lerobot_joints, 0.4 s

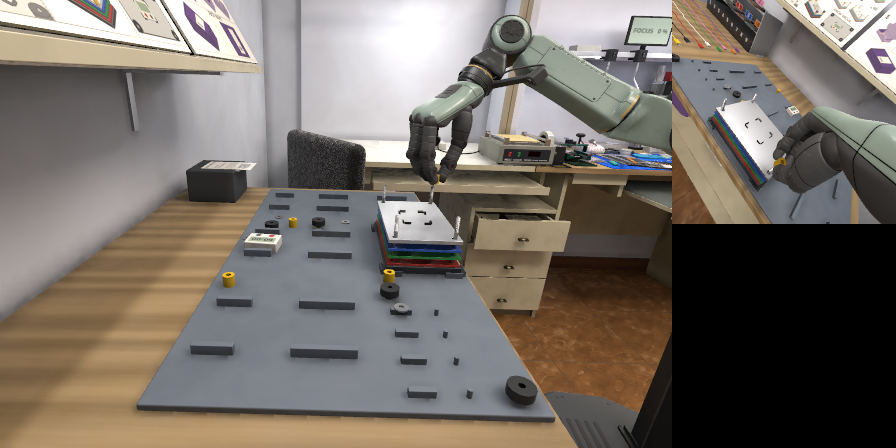R joints 15 -5 123 27 -89 -37, 495 4 122, 2 3 -100, 87 50 4, 4, tips 20 44 148, 31 68 150, 8 66 150, -14 52 68. Torso joints 709. Base. Camera 570 716 281, 14 -92 -36, -99 -16 3
{"j1.pos": 14.7, "j2.pos": -4.5, "j3.pos": 123.5, "j4.pos": 26.8, "j5.pos": -89.4, "j6.pos": -37.2, "grip.pos": 4, "thumb_x.pos": 19.9, "thumb_y.pos": 43.5, "thumb_z.pos": 147.9, "index_x.pos": 31.2, "index_y.pos": 68.0, "index_z.pos": 149.7, "middle_x.pos": 7.9, "middle_y.pos": 65.7, "middle_z.pos": 149.5, "ring_x.pos": -13.5, "ring_y.pos": 51.5, "ring_z.pos": 67.6, "t1.pos": 708.7, "forward.pos": 0.0, "left.pos": 0.0, "turn_left.pos": 0.0}

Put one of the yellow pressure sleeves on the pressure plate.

{"j1.pos": 14.9, "j2.pos": -4.3, "j3.pos": 122.6, "j4.pos": 27.1, "j5.pos": -89.1, "j6.pos": -38.1, "grip.pos": 0, "thumb_x.pos": 20.8, "thumb_y.pos": 56.0, "thumb_z.pos": 144.1, "index_x.pos": 29.7, "index_y.pos": 61.2, "index_z.pos": 147.4, "middle_x.pos": 7.6, "middle_y.pos": 59.9, "middle_z.pos": 147.0, "ring_x.pos": -13.5, "ring_y.pos": 50.7, "ring_z.pos": 68.2, "t1.pos": 708.7, "forward.pos": 0.0, "left.pos": 0.0, "turn_left.pos": 0.0}
